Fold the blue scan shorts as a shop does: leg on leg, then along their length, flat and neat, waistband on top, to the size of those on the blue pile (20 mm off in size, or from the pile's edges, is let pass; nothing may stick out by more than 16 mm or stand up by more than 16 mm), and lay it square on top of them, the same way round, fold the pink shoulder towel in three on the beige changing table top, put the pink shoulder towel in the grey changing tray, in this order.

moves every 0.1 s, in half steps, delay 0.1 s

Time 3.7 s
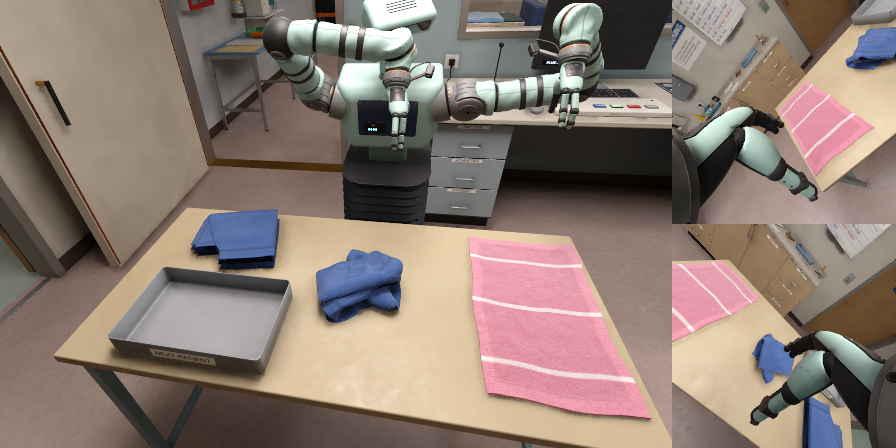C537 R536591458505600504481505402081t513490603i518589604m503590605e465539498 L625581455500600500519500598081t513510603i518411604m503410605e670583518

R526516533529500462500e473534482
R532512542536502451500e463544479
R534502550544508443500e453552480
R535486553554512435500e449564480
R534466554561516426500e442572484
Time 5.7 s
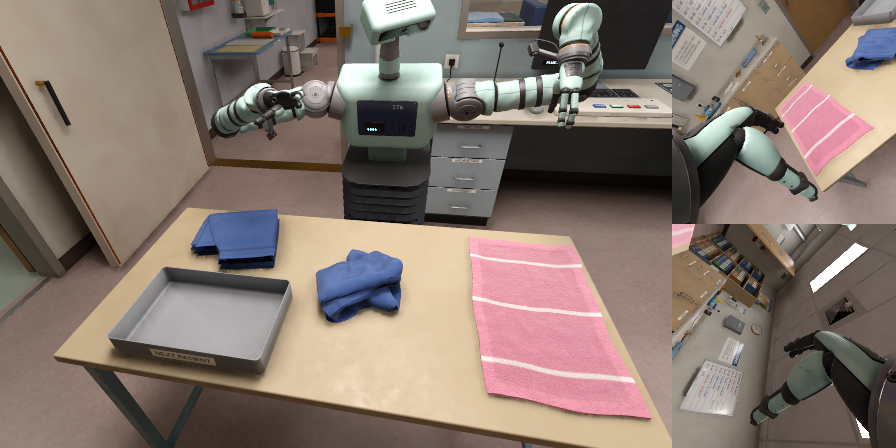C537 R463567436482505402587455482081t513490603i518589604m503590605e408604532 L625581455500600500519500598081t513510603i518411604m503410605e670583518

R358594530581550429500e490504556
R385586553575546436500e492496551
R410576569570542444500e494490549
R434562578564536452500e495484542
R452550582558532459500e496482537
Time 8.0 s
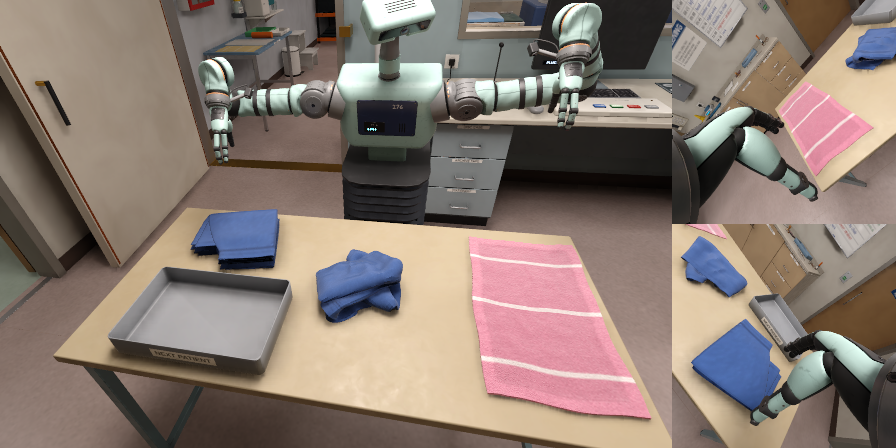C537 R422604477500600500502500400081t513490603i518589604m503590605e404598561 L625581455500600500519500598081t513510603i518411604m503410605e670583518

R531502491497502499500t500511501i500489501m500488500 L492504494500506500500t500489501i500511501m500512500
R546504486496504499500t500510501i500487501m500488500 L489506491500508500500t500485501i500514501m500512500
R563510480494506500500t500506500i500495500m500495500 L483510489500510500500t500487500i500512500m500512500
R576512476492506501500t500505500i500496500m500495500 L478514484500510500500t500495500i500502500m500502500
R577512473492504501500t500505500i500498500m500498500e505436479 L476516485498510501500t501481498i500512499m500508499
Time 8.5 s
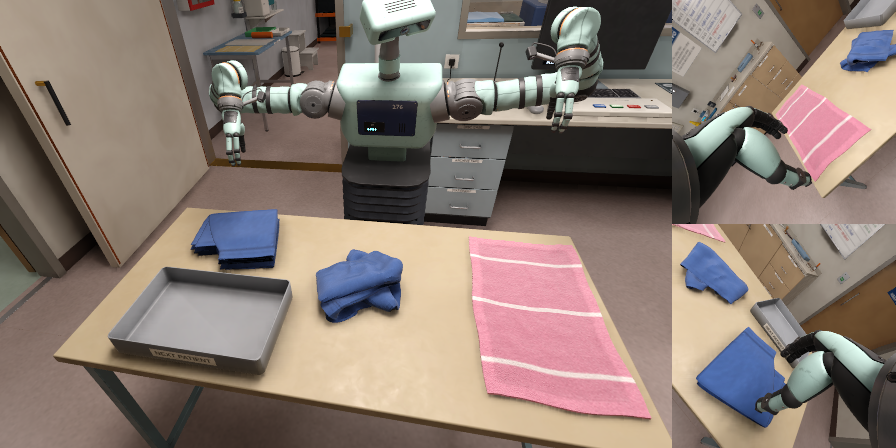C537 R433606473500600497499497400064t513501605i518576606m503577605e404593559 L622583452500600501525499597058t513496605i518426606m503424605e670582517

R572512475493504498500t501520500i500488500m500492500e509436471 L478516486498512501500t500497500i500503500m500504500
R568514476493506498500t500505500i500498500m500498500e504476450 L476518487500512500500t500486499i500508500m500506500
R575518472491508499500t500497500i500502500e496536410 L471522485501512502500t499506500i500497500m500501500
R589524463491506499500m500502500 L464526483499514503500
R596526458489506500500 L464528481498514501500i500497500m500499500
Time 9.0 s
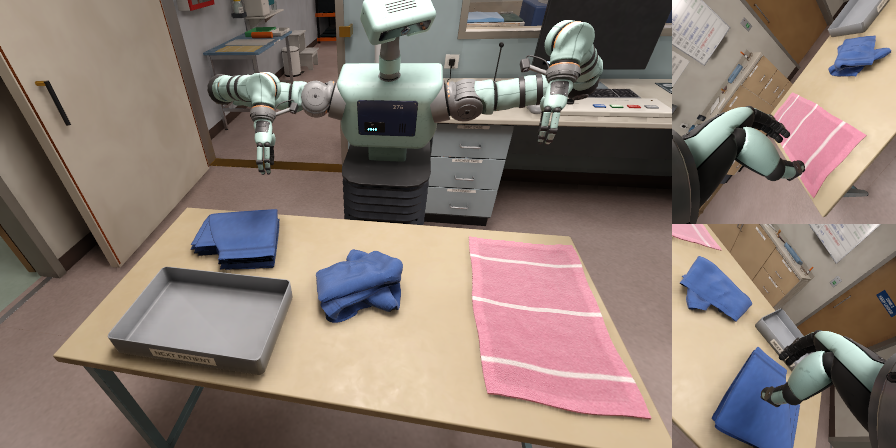C537 R454611466499600491492491401049t513510605i518572606m503573605e405585546 L615589448500600501535499594039t513484604i518433606m504431605e669580515

R594524459490506501500 L464530481500516500500
R593524462490506501500 L462532483500516500500
R593528462489506500500 L461532484498516501500
R589530458489508500500 L460534482499518503500
R585532458491508499500e576540408 L457536481499520503500
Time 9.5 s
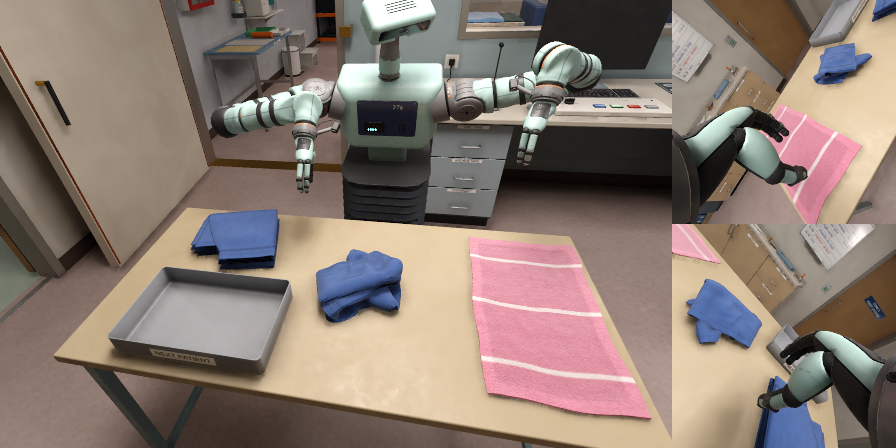C537 R479619453497598482487482403057t513504605i518574606m503574605e416597512 L604598441501600500549499587048t512491604i518430605m504430605e666574512

R584534456492508501500e578542420 L455538482498524501500
R584538456490508501500 L454542484500528500500
R582540457489508500500 L450546485501528502500
R578542456489508500500 L448546484499528503500
R572542458492508501500 L450546485498526501500
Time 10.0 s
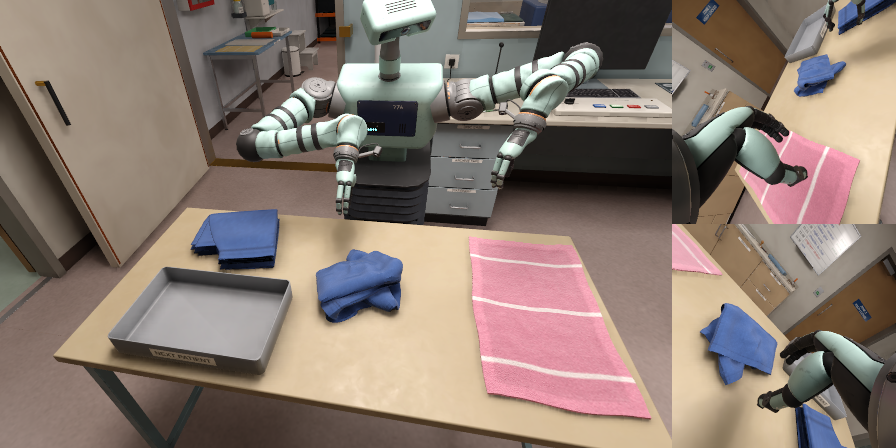C537 R504629440494596474480473406057t513504605i518574606m503574605e439606490 L592611436500600501568499574048t512491604i518430605m504430605e659563505

R563540463494506500500 L454542489498524501500
R549532470494504500500 L461534492499520503500
R536524477494504500500 L468526494501514502500
R523516486 L478516497500510500500
R512510492499502498500 L487508500498506501500
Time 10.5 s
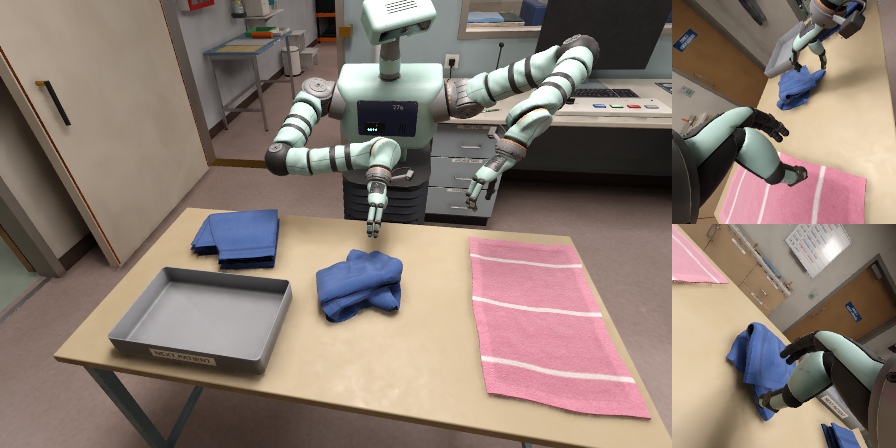C537 R520639430490594468475466409057t513504605i518574606m503574605e458613482 L581622432500600500581500558048t512491604i518430605m504430605e648557495

hold
hold
hold
hold
hold
R497496503 L498494505
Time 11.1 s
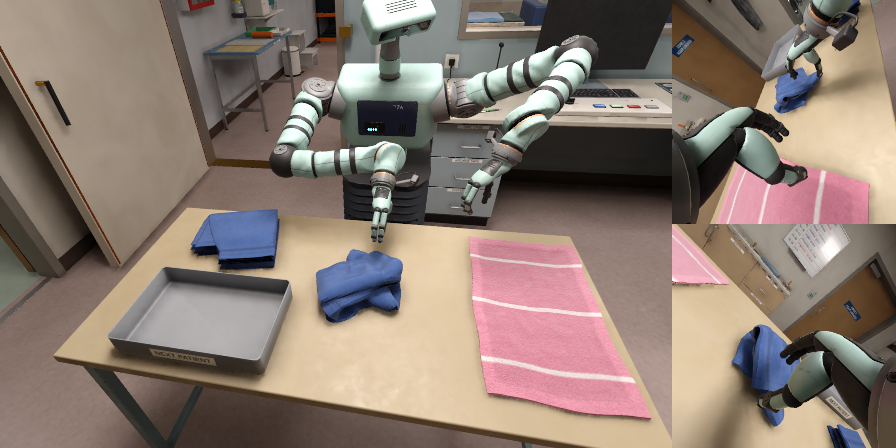C537 R522641428491594468474466410057t513504605i518574606m503574605e460614482 L579624431499600500583501556048t512491604i518430605m504430605e647557494

hold
R497496503 L498494505
hold
hold
R499500503
R499504503
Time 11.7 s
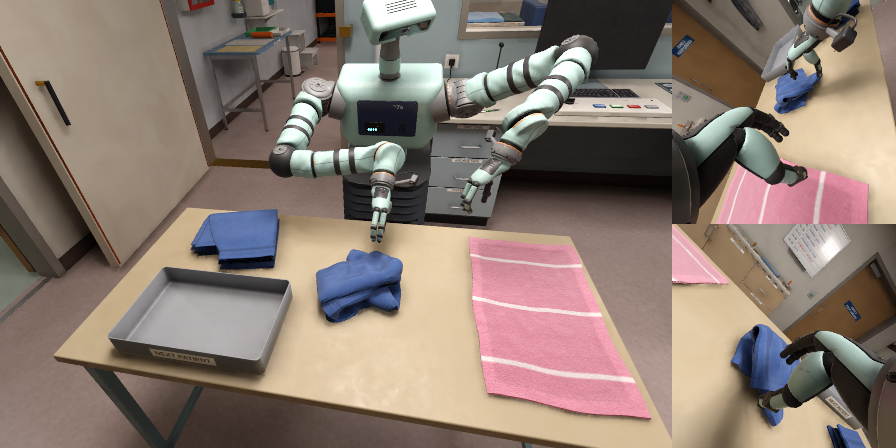C537 R522641428491594468474466410057t513504605i518574606m503574605e459614482 L579623432499600500583501556048t512491604i518430605m504430605e647557494

R499508503
R498512501
R497518499
R496522499498500501500
R495524498
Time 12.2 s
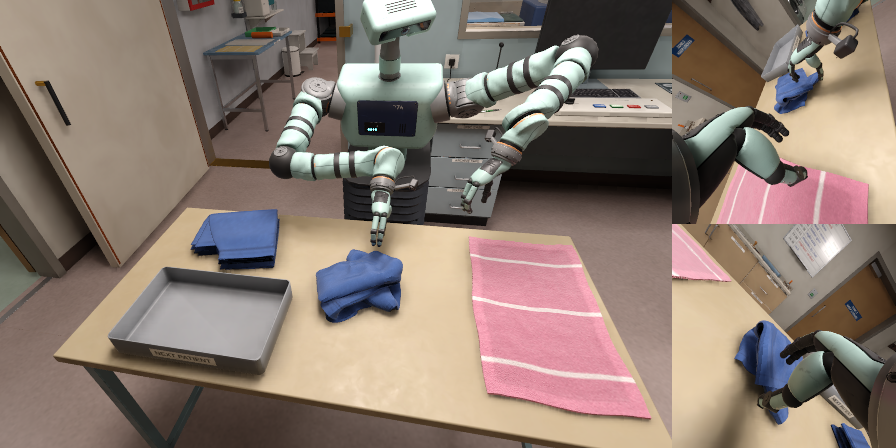C537 R522644428491594468474466409057t513504605i518574606m503574605e459616483 L579623432499600500583501556048t512491604i518430605m504430605e647557494

R495524493e498500501
R495524491
R494522489
R494520489
R494516489
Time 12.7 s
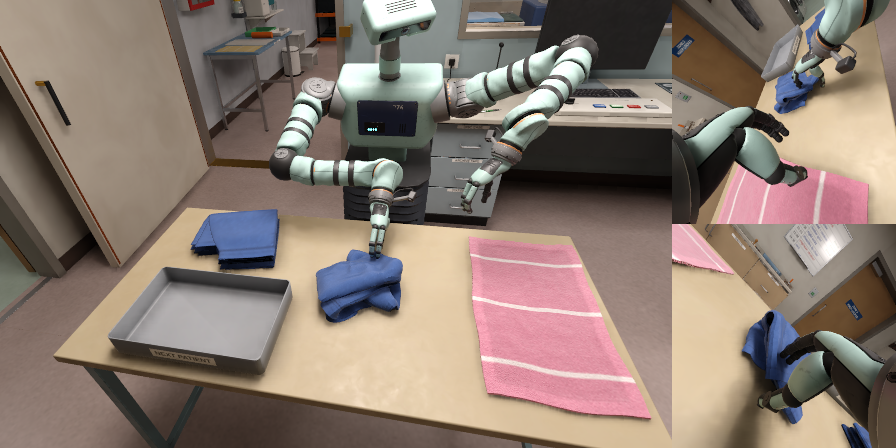C537 R521652425490594467474466410057t513504605i518574606m503574605e459617483 L579623432499600500583501556048t512491604i518430605m504430605e647557494

R492512490
R493508492
R495504493
hold
R498500501
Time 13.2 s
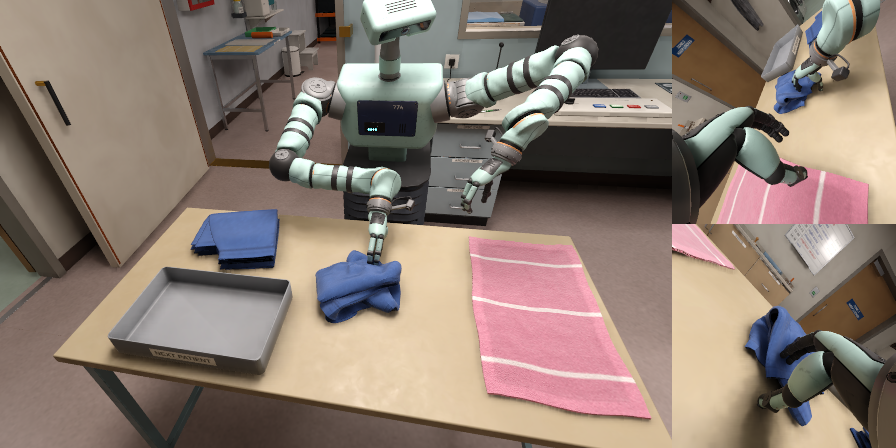C537 R519656422490594467474466410058t513504605i518574606m503574605e459618484 L579623432499600500583501556048t512491604i518430605m504430605e647557494

hold
R498500501t500501500
Rm500501500
Rt500502500i500499500m500497500
Rt500504500i500497500m500495500
Rt500504500i500497500m500495500
Rt500504500i500496500m500495500
Rt500504500i500496500m500495500
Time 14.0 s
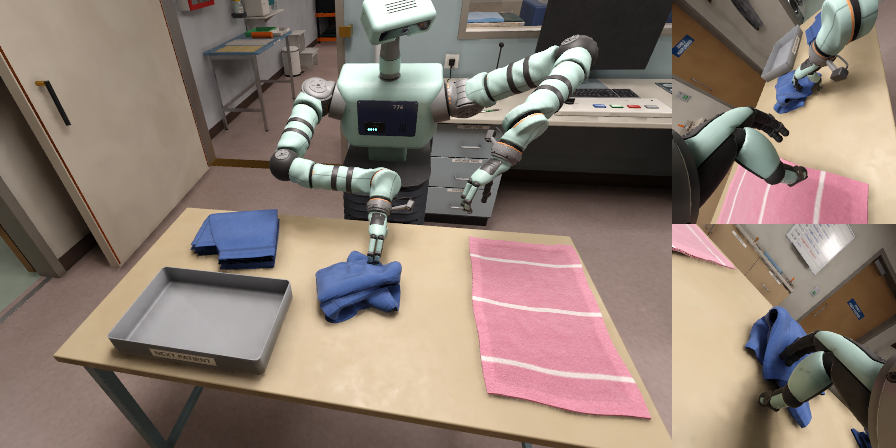C537 R519656422490594467474466410051t513507605i518572606m504570605e459618484 L579623432499600500583501556048t512491604i518430605m504430605e647557494

Rt500504500i500496500m500495500
Rt500504500i500496500m500495500
Rt500504500i500495500m500495500
Rt500504500i500495500m500495500
Rt500504500i500494500m500495500
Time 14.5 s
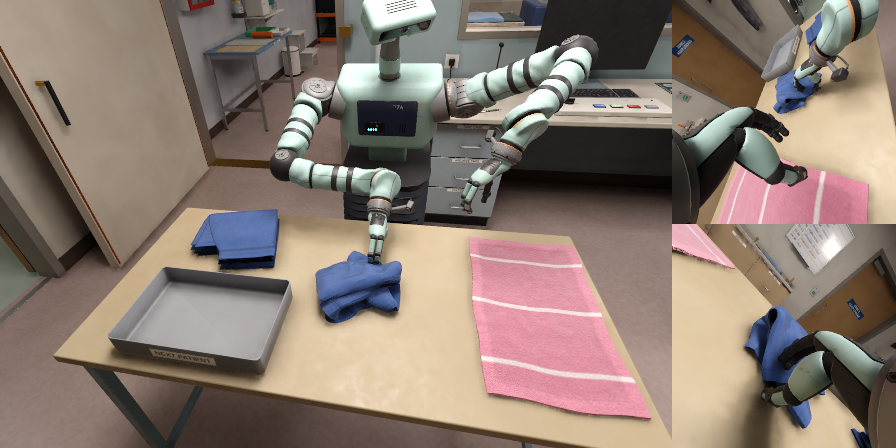C537 R519656422490594467474466410039t513512605i518565606m504562605e459618484 L579623432499600500583501556048t512491604i518430605m504430605e647557494

Rt500504500i500494500m500495500
Rt500504500i500494500m500495500
Rt500505500i500493500m500495500
Rt500505500i500493500m500495500
Rt500505500i500493500m500495500
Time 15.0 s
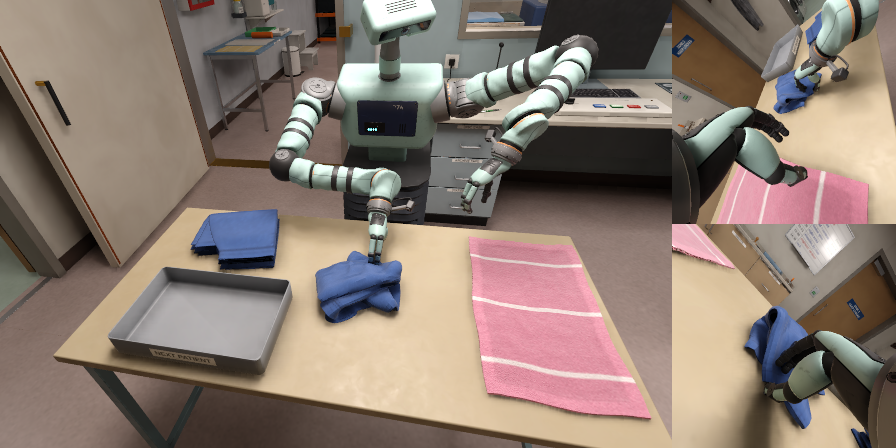C537 R519656422490594467474466410025t513518605i518556606m504555605e459618484 L579623432499600500583501556048t512491604i518430605m504430605e647557494

Rt500505500i500493500m500495500
Rt500505500i500493500m500494500
Rt500505500i500493500m500494500
Rt500506500i500493500m500494500
Rt500506500i500492499m500494500
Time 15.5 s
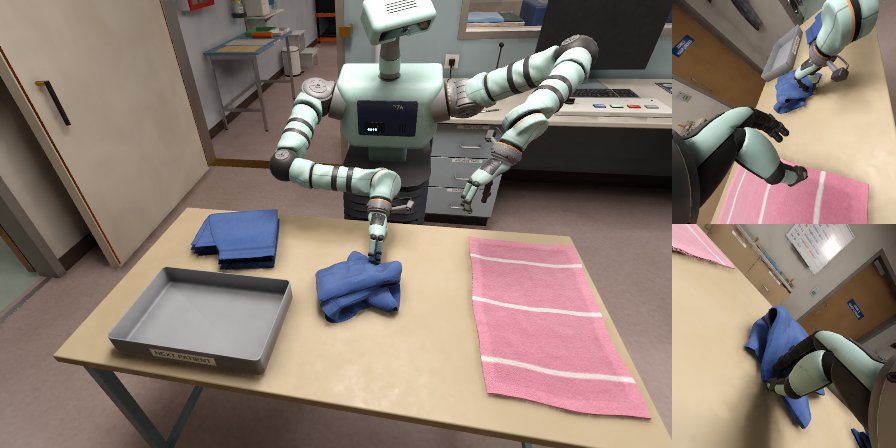C537 R519656422490594467474466410009t513525605i518546606m504547606e459618484 L579623432499600500583501556048t512491604i518430605m504430605e647557494

Rt500506500i500492498m500494500
Rt500506499m500494499
Rt499506499m500495499
Rt500506500
hold
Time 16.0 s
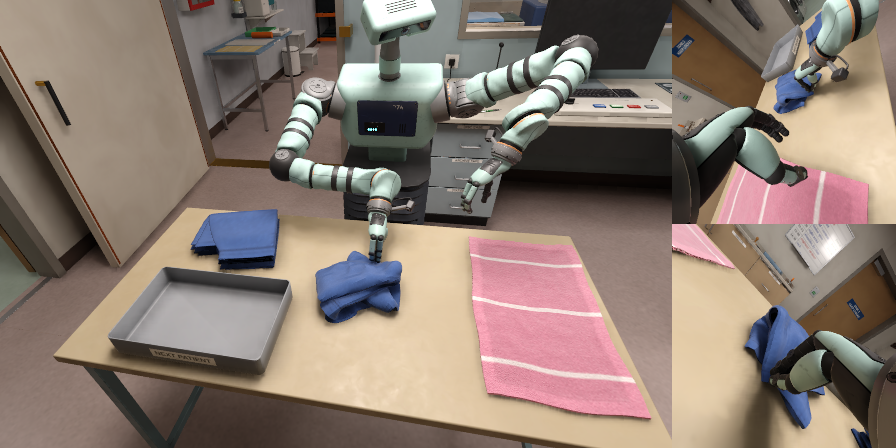C537 R519656422490594467474466410000t512531605i518539604m504539605e459618484 L579623432499600500583501556048t512491604i518430605m504430605e647557494

Rt500507500
Rt500509499
Rt502521492i498489495m501494497
Rt505538481i496479488m501488493
Rt508546468i495472480m501484489
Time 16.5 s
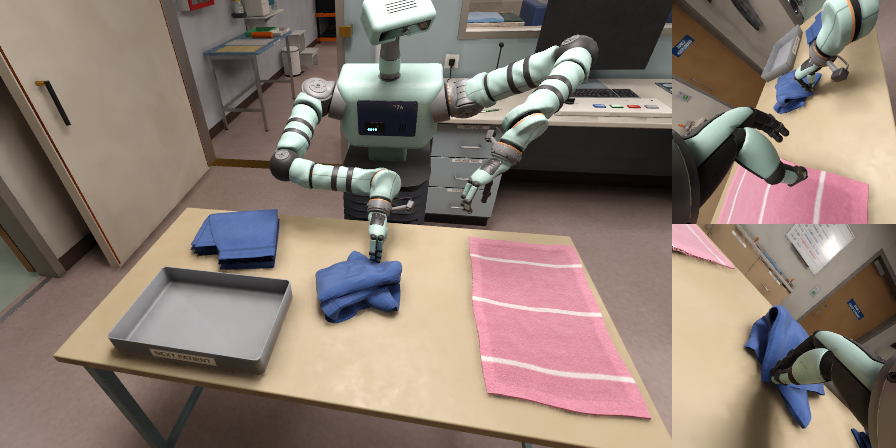C537 R519656422490594467474466410000t512535606i518539605m505539606e459618484 L579623432499600500583501556048t512491604i518430605m504430605e647557494

Rt508544470
hold
Ri495475482
Rm502486490
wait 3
Rt508538472
hold
Rm502487491
hold
hold
R499494503t507531479i496479486m501491494
R499492503t503508494i499497497m500508500
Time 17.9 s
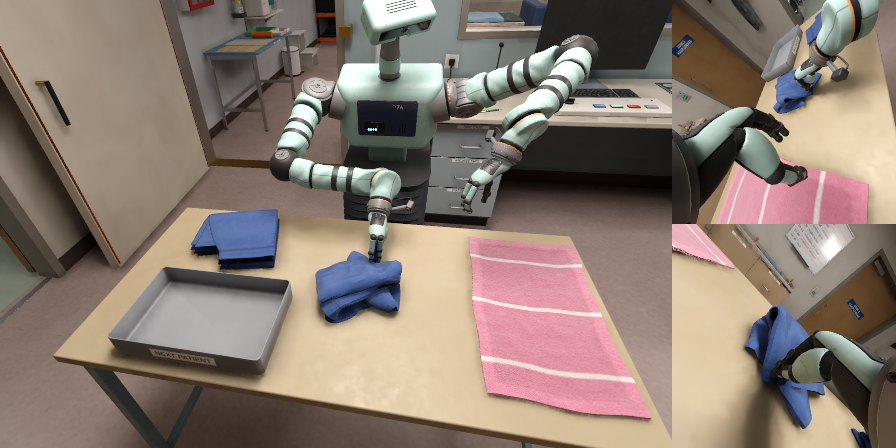C537 R519656422490594467474466410000t511544603i518538604m503536604e459618484 L579623432499600500583501556048t512491604i518430605m504430605e647557494

R499486503t501478502i501522502m498530503
R499482503t501465502i500530502m500530501
R499480504i500528501m499525501
R500476506t501476501i499518500m501514499
R500478506i499508499
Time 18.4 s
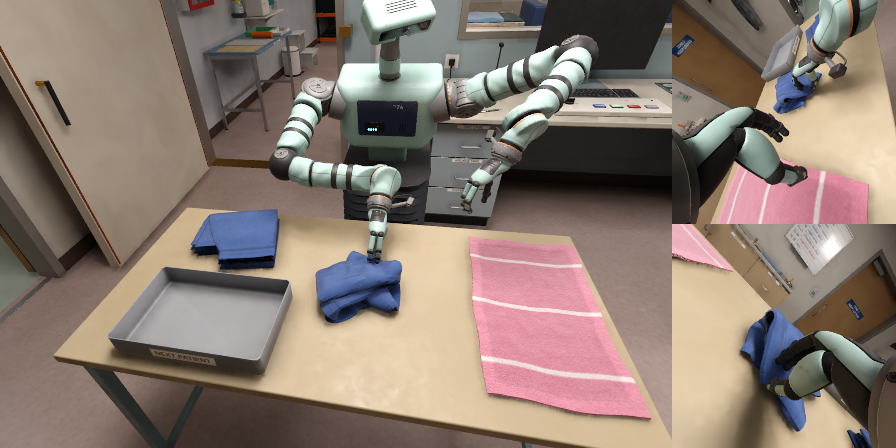C537 R519653422490594467474466410034t513518605i519564606m503565606e459617483 L579623432499600500583501556048t512491604i518430605m504430605e647557494

R498484507e499490496
R500490511e499492498
R503496514
R504498518
R503498522
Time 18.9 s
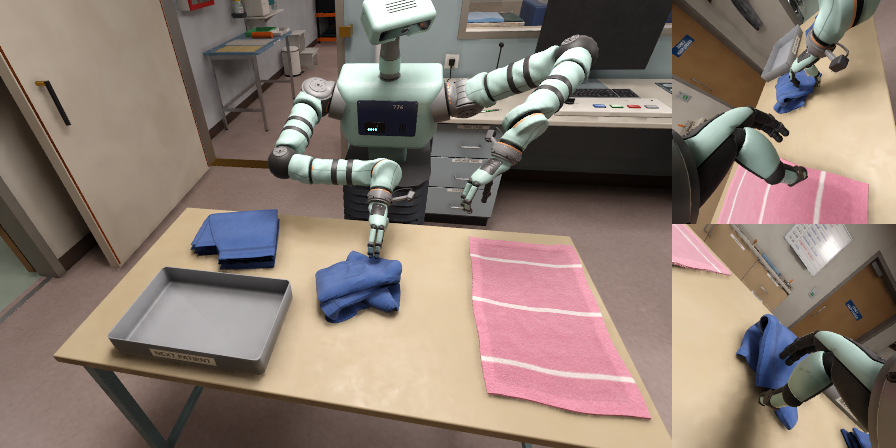C537 R520650424490594467474465410053t513507605i518572605m503572605e458616483 L579623432499600500583501556048t512491604i518430605m504430605e647557494

R506496523
R506496523
R505498521
R505498520
R503498514
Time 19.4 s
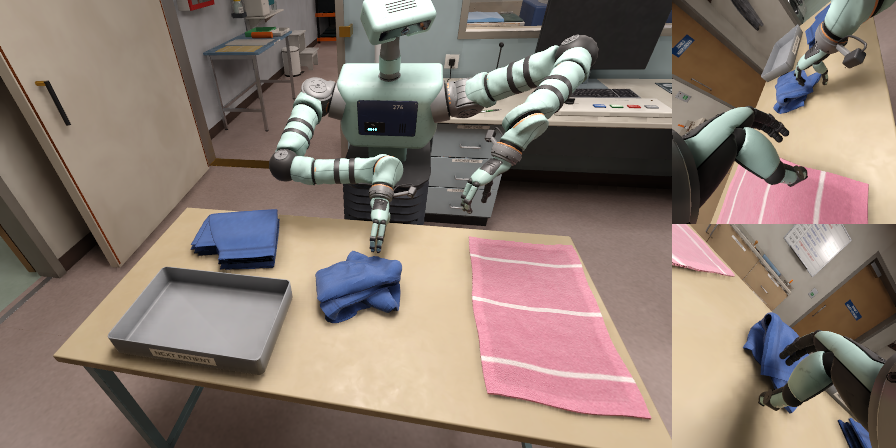C537 R522650429490594467474465410053t513507605i518572605m503572605e459619484 L579623432499600500583501556048t512491604i518430605m504430605e647557494

R501496508
hold
hold
R497496499502498499500i500497500m500497500
R496496495502496499500t500503500i500495500m500495500
